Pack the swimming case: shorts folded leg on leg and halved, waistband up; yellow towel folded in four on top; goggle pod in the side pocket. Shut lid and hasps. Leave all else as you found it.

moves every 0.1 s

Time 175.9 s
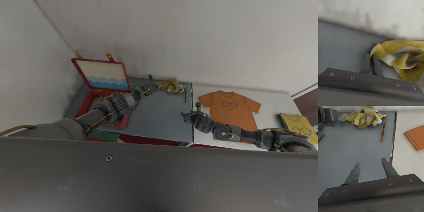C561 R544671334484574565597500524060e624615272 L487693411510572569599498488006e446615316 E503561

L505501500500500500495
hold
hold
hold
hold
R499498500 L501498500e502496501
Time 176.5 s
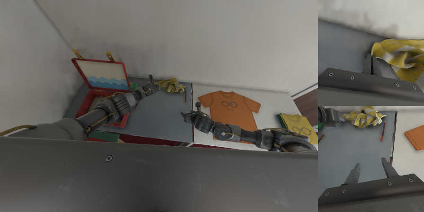C561 R544671334484574565597500524060e624615272 L488693411510572569599498488003e448614316 E503561

R500492500e500491500 L501492500e502490501
R500483500e501482500 L501482501e501482501
R500475500e502477500 L500475500e497479500
R500472499e502475500 L499471499e493478500
R500473500e501475500 L499473499e495477500
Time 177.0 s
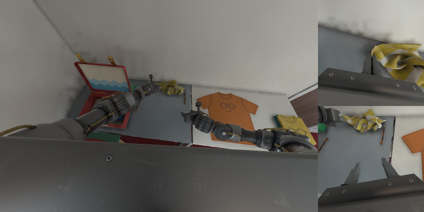C561 R544670334484574565597500524060e624615272 L488692411510572569599498488003e447614316 E503561

R500479500e500477500 L499478500e503475500
R500487501e499483499 L500487501e509479500
R500496500
hold
hold
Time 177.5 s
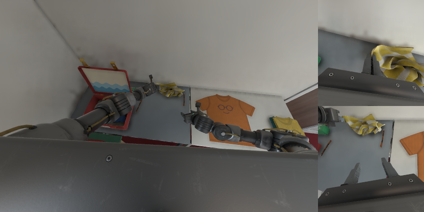C561 R544672334484574565597500524060e623615272 L488694411510572569599498488003e448614316 E503561

hold
hold
L501494497500501500500
L502488495501503500500
L502483494502504500500
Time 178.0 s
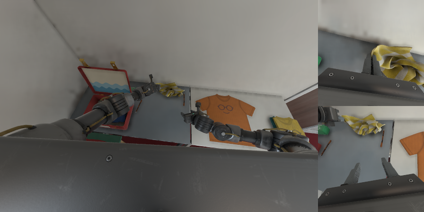C561 R544672334484574565597500524060e623615271 L488691410511572569599498487003e443615315 E503561

L501482493502505499500
L502480492502505499500
L502479491502506499500
L503477490502507499500
L502478489502507499500
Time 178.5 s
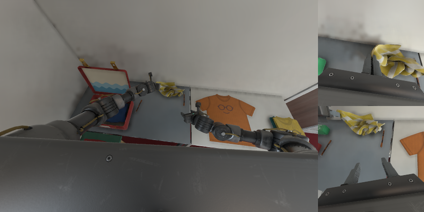C561 R544672334484574565597500524060e624615271 L489681406518569570597497478003e429618314 E503561

L502477488503507499500
L501476488503508500500e473498499
L501475487503509500500e473496500
L501475486502510499500e473495499
L501475484502511499500
